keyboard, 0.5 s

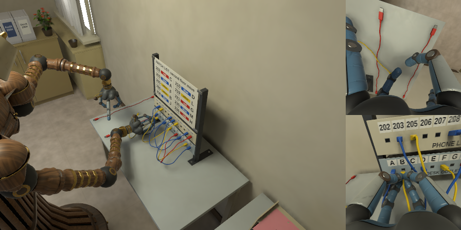R -127 1165 1292, 83 3 55, 34 77 -54, 2, tips 0 -10 178, 11 0 178, 0 11 178, -12 0 179. L -436 1122 1375, 0 100 -1, -100 0 -8, 21, tips 0 20 162, 144 0 159, 0 -21 163, -146 0 157. Base. Camera 2049, 1 65 76, 100 -2 0

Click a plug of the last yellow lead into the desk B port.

R> d10 w7 i1 j1 x2 L> x1
